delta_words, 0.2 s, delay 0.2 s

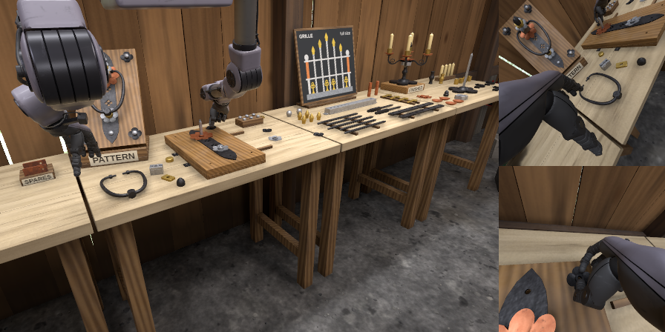R -185 459 1385, -31 95 -7, -3 6 100, 5, tips 15 31 109, 22 58 110, 5 44 64, -12 43 56, -28 40 52. L -448 349 784, 0 100 0, 6 0 -100, 96, tips 15 12 123, 26 -105 124, 5 -106 125, -16 -106 122, -40 -102 103. Base. Camera 1323, -1 43 90, 100 3 0

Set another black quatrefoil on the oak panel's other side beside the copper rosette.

R right 48 up 22 away 8 cw 3 open 7t500496500i501507500m500499509r500497507l500498506 L right 0 B500500500
